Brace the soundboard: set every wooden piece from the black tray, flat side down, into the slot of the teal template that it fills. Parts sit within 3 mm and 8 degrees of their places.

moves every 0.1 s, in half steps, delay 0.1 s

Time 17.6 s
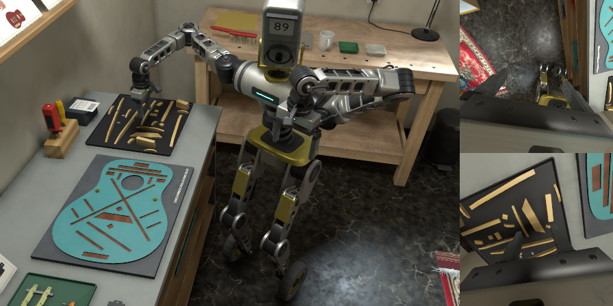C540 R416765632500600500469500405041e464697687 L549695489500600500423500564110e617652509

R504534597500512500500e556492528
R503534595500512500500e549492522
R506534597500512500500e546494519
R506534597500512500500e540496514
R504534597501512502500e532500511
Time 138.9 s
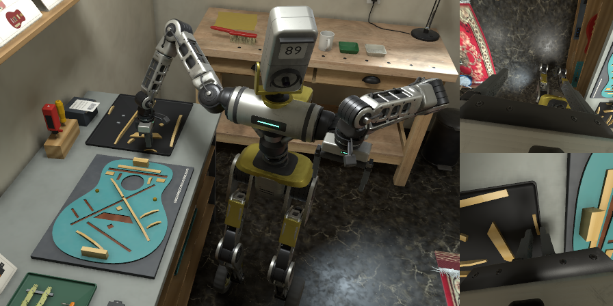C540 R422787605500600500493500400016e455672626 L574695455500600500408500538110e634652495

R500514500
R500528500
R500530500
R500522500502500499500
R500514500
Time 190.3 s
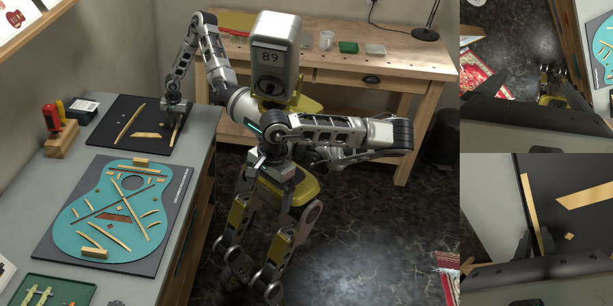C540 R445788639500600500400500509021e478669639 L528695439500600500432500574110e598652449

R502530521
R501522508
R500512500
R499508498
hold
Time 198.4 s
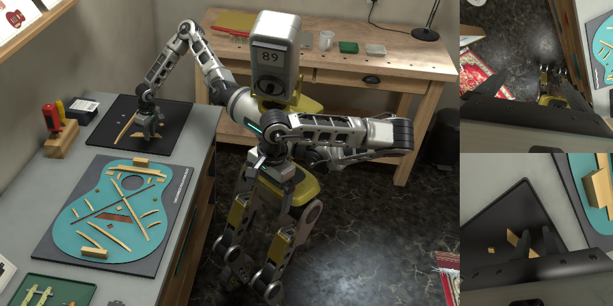C540 R422783617500600500449500414026e468675639 L528695439500600500432500574110e598652449

R512500596500520500500
R514500596500518500500
R513504594500518500500e528512517
R512510586502518499500
R510518569502516499500
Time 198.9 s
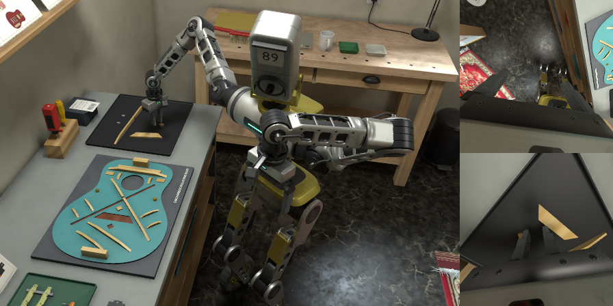C540 R426784643500600500434500425026e476677642 L528695439500600500432500574110e598652449

R508520553500514500500
R505514528500508500500
hold
hold
hold
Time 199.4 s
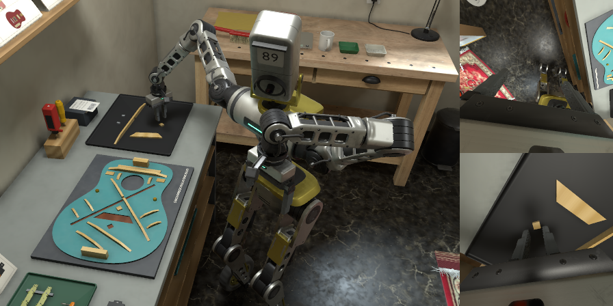C540 R427787652500600500428500431026e476679644 L528695439500600500432500574110e598652449

hold
hold
R500520500
R500540500500498500500
R500538500
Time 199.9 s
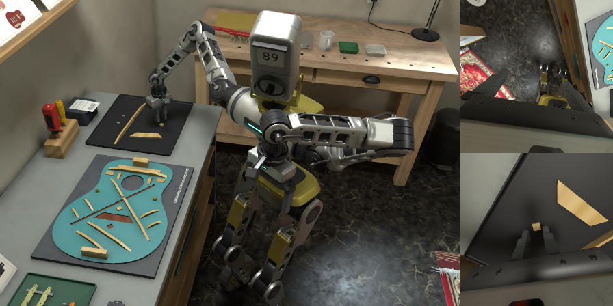C540 R427791652500600500429500430026e474682644 L528695439500600500432500574110e598652449

R500526500
R500514500
R500508500
R500504500
R500502500
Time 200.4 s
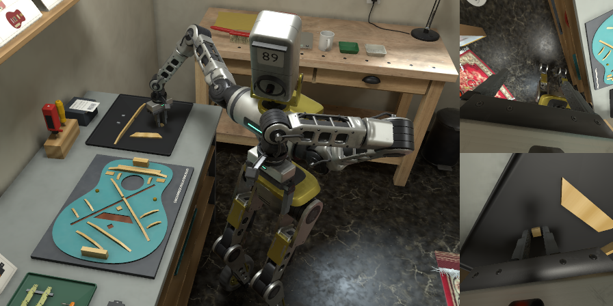C540 R427796652500600500429500430026e471684644 L528695439500600500432500574110e598652449

hold
R500500500500500500474
hold
hold
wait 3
R500486500
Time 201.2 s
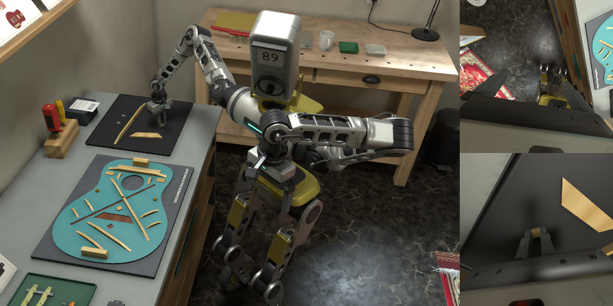C540 R427796652500600500429500430016e471684644 L528695439500600500432500574110e598652449

R500470496500498500500
R498454473500490500500
R491446445500482500500
R488454421500476500500
R486468404500474500500
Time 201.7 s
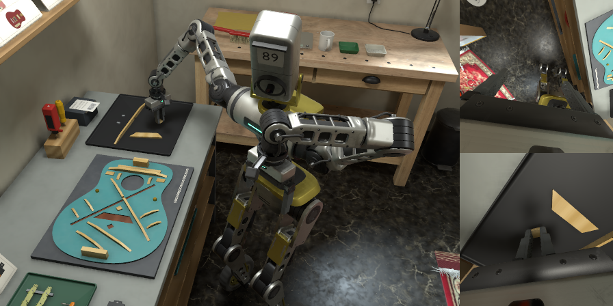C540 R426785644500600500436500423016e474676642 L528695439500600500432500574110e598652449

R483484397500474500500
R484496393499474498500e470508490
R483502391499472498500
R484502393498472501500
R484500393498474501500
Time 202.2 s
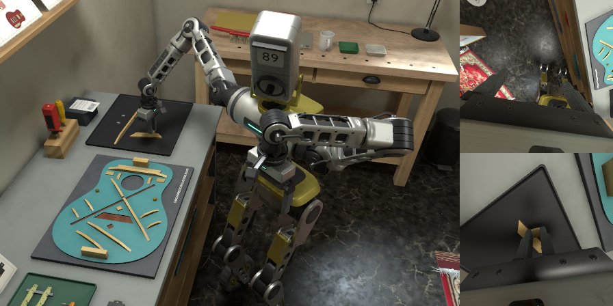C540 R422782614500600500458501409016e466677638 L528695439500600500432500574110e598653449

R484500393500474500500
R484502393500472500500
R484502393498472501500
R484500393498474501500
R484500393500474500500
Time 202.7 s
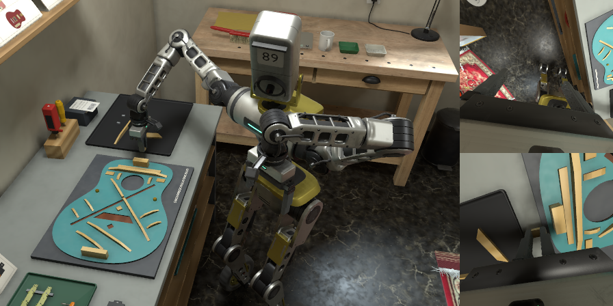C540 R417782585500600500483500401016e452693634 L528695439500600500432500574110e598653449

R484500393500474500500
R484500393500474500500
R484500393500472500500e452600433
R484500393500472500500e457592418
R483500391501472502500e462580409
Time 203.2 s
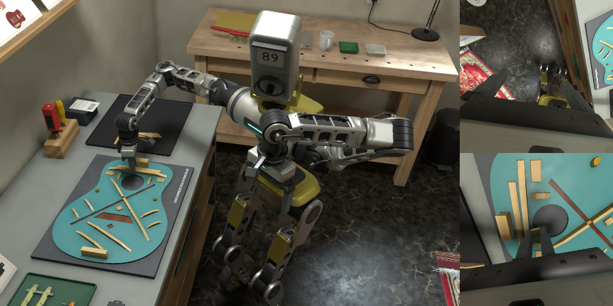C540 R412782555501600500509500400016e439722618 L528695439500600500433500574110e598652449

R484502393501474502500e467562404
R484500393498474501500
R486500392498472501500
R484500393500472500500
R484502393498472501500
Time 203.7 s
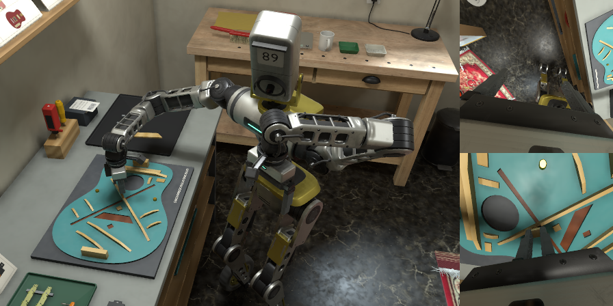C540 R408782525500600500534500406016e431734589 L528695439500600500432500574110e598652449

R485508396494474502500
R485516403490476502500
R488524419488478503500
R492530441488480503500
R495532470492488501500
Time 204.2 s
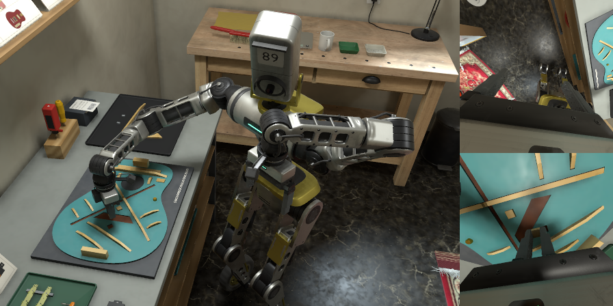C540 R404786499500600494556495417016e432735568 L528695439500600500432500574110e598652449

R497528493
R500518500
hold
hold
hold
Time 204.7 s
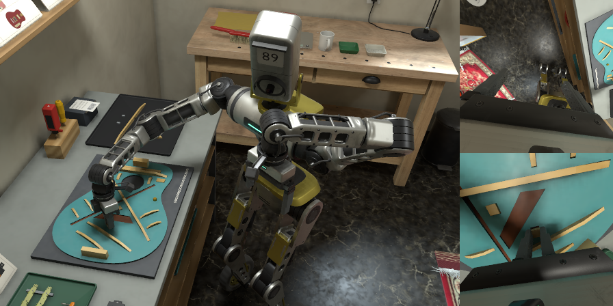C540 R404791497500600492558493419016e432737567 L528695439500600500432500574110e598652449

R500504500
R500508500
R501506504
R501502508
R501502508501500497500
R500502504505500496500
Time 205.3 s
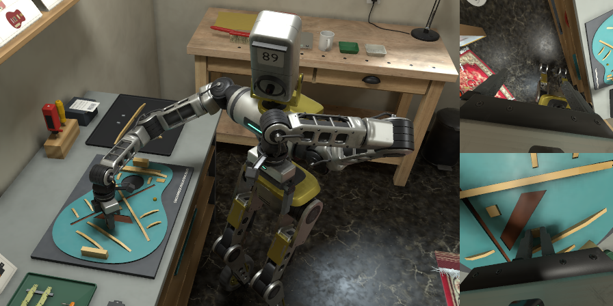C540 R404792497500600491558493419016e432737568 L528695439500600500432500574110e598652449

R501504502513500499500
R500506500516500502500
R500504500511500502500
hold
hold
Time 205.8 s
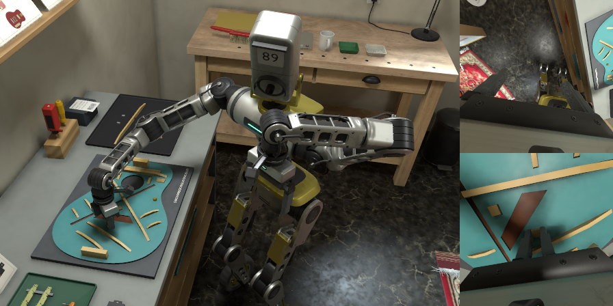C540 R404792497500600500558500419016e433736563 L528695439500600500432500574110e598652449

R500500500500500500510
R500500500500500500507
hold
hold
hold
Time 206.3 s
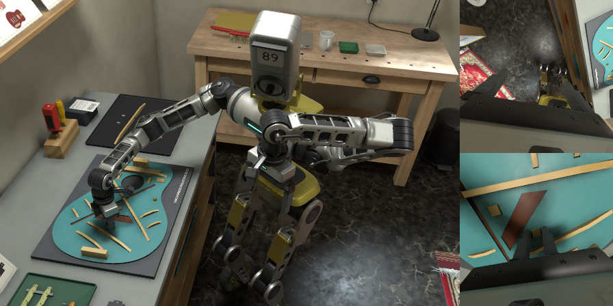C540 R404792497500600500558500419023e433736563 L528695439500600500432500574110e598652449

hold
R500486500
R499470503500502500500
R497462519500512500500
R496466540500524500494
R495474558500532500500
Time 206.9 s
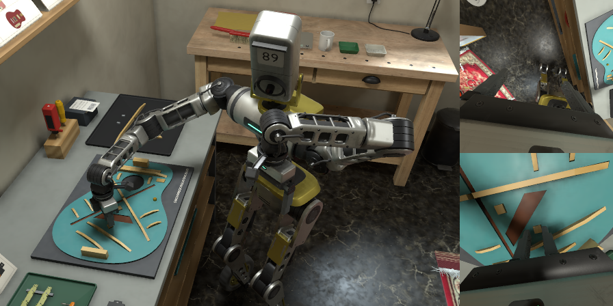C540 R403786500500600500553500415023e431734568 L528695439500600500432500574110e598652449

R492484568500534500500e497506563
R492492572500536500500
R491498575500536500500
R491500576502536499500
R493500576501536497500
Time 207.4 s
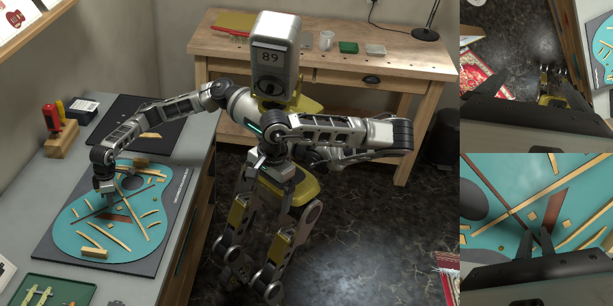C540 R401783520499600500522500402017e431734587 L528695439500600500432500574110e598653449

R493500576499536498500
R491500575500536500500
R491500575500536500500
R491500576500536500500
R491500576500536500500
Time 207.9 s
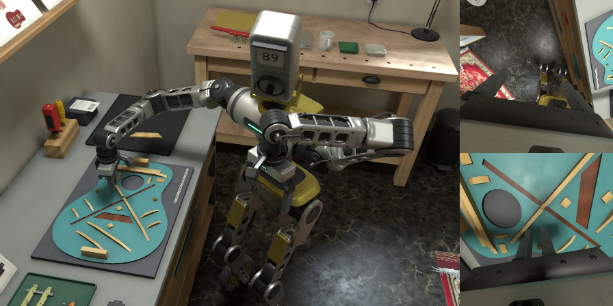C540 R399783540500600500487500401017e434730606 L528695439500600500432500574110e598653449

R492500574500534500500
R491500575500534500500
R491500576500536500500
R491500576500536500500
R491500575501536497500
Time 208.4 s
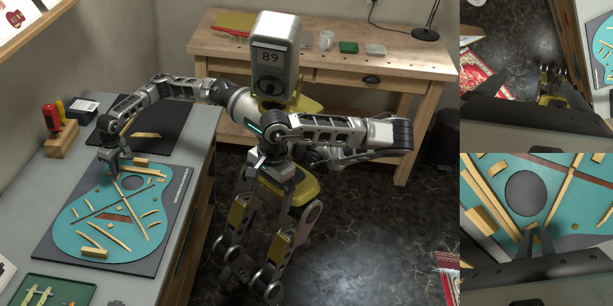C540 R397783562499600500454500411017e440720621 L528695439500600500432500574110e598653449

R491500575501536497500
R491500576500536500500
R491500576500536500500
R493500576500536500500
R493500576500536500500
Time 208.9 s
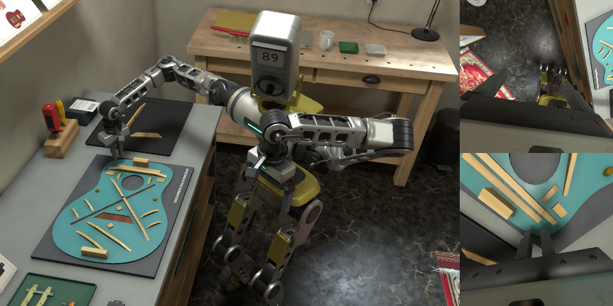C540 R394783583500600500426500432017e446706630 L528695439500600500432500574110e598653449

R491500576500536500500
R491500576500534500500
R491500576500534500500
R491500575500536500500
R491500575502536499500
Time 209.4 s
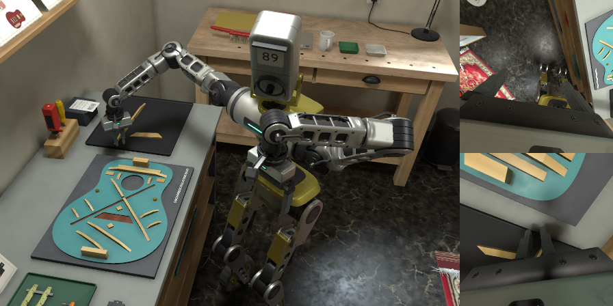C540 R392783604500600500408500461017e450696633 L528695439500600500432500574110e598653449

R493500576502536499500
R492500574500536500500
R491500575500536500500
R491502575500534500500
R492506574500534500500
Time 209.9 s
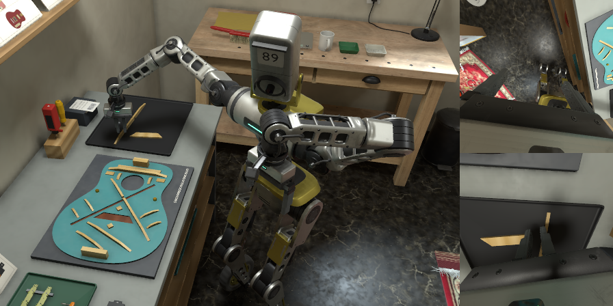C540 R389783625500600500400500495017e452693634 L528695439500600500432500574110e598653449

R494510567501534502500
R495516553503530501500
R495520541502524499500
R498514522500514500500
hold
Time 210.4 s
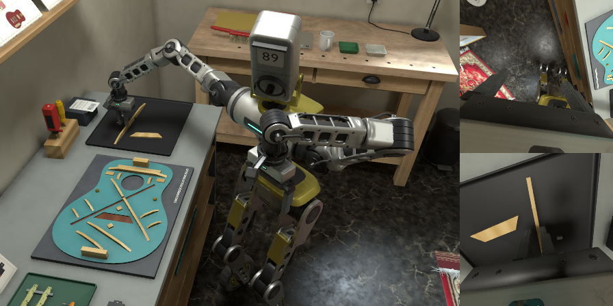C540 R388787640500600500403500523017e450696634 L528695439500600500432500574110e598653449

R500500500
hold
R501502504
R507508529
R514516557
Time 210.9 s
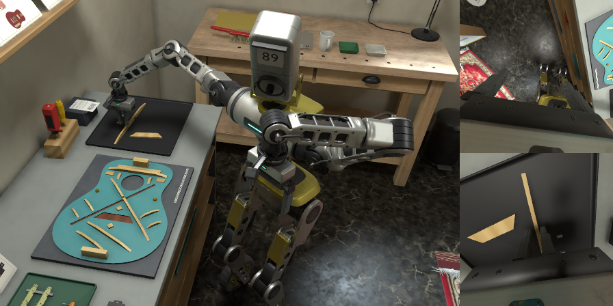C540 R388787641500600500403500523017e451696634 L528695439500600500432500574110e598653449

R515520567
R514520563
R509520539
R505522513
R501516502
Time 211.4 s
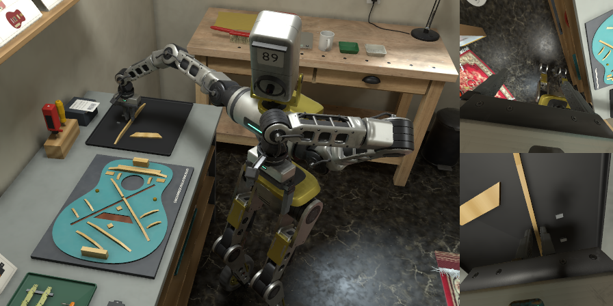C540 R392793655500600500403500523017e450701633 L528695439500600500432500574110e598653449

R500508500
R500504500
hold
hold
R499500498500502500483
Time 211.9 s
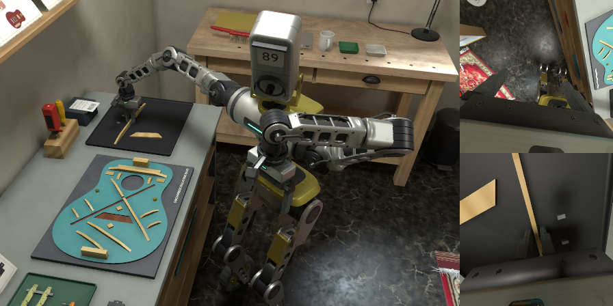C540 R392795655500600500403500523017e449702633 L528695439500600500432500574110e598653449

hold
hold
hold
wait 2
R500486500
R500468496
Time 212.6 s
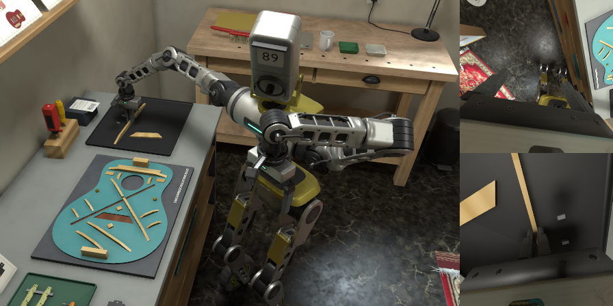C540 R392795655500600500403500524007e449701633 L528695439500600500432500574110e598653449

R494452474500504500500
R488444447499510498500
R482452421499512498500
R481468402500514500500
R482486393500516500500
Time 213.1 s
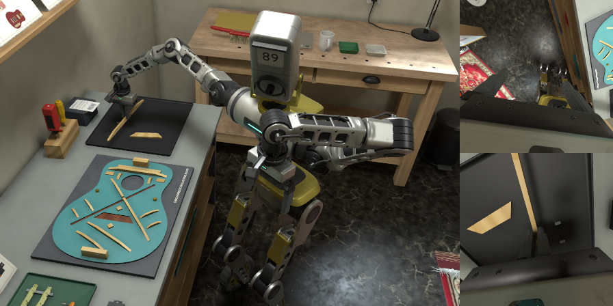C540 R389782641500600500405500531007e451692634 L528695439500600500432500574110e598652449

R484496393500516500500
R487500391498514501500
R491502390498514501500
R496500390500516500500
R498500391500516500500
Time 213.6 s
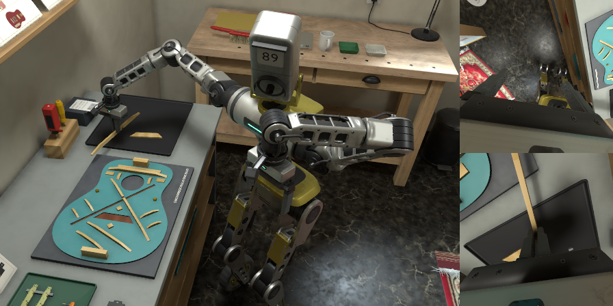C540 R385781611500600500410500544007e448699631 L528695439500600500432500574110e598652449

R502500390498514501500
R506502390498514501500
R509500391500516500500
R511500391500516500500e474570456
R515500391500514500500e473560448
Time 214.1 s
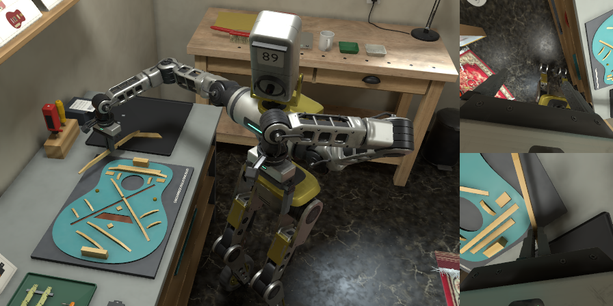C540 R386781581500600500418500557007e442718624 L528695439500600500432500574110e598652449

R518500392500514500500e473554442
R522502392500514500500
R527502393500514500500
R529500394500514500500
R532502395497514499500
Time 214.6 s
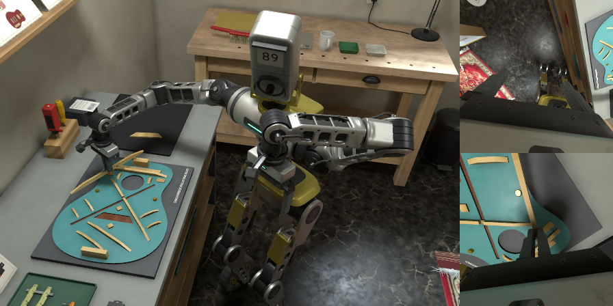C540 R392781551500600500426500567007e435732606 L528695439500600500432500574110e598652449

R534508401496514495500
R535514409497514493500
R530520424496514491500
R523524444494512491500
R514518471
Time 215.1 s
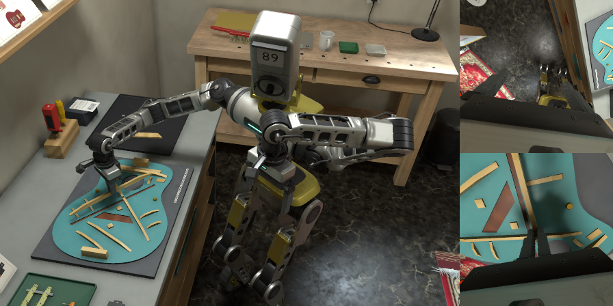C540 R401784526506600497436506577007e434739589 L528695439500600500432500574110e598652449

R505510491
hold
R500502500
hold
hold
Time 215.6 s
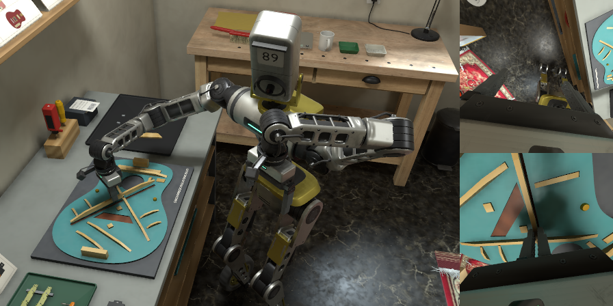C540 R402787524507600496437507578007e434740588 L528695439500600500432500574110e598652449

R498500501504500494500
R498500501507500491500
R499500498508500493500
R499502498
R498502501502502499500
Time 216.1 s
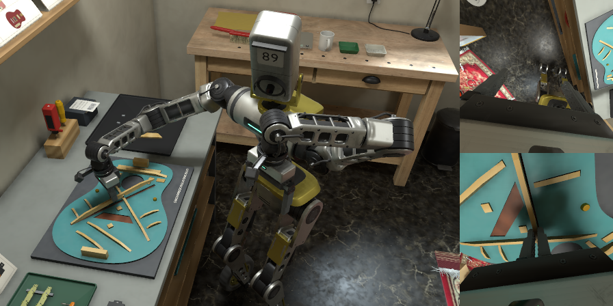C540 R402787524512599501438507578007e433739585 L528695439500600500432500574110e598652449

R497504503
R497504503501502497500
R499502498501500497500
R497500497
R497502497501500502500
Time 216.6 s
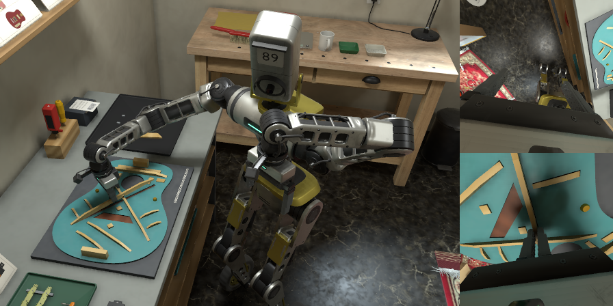C540 R401787524513599501438507578007e433739584 L528695439500600500432500574110e598652449

R497508499497500503500
R499514498494500507500
R499512498494500507500
R499508498496502506500
R497506499497500503500
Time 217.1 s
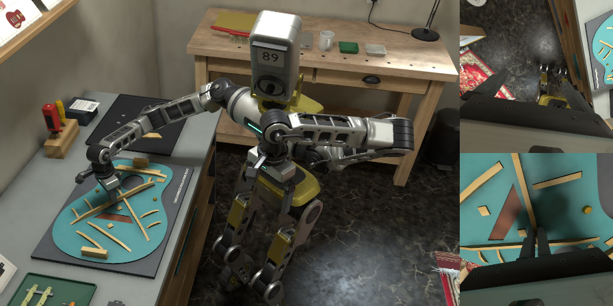C540 R402790524509600498438507578007e434740587 L528695439500600500432500574110e598652449

R496504501499498503500
R497502499501498504500
R499502496505500507500
hold
hold
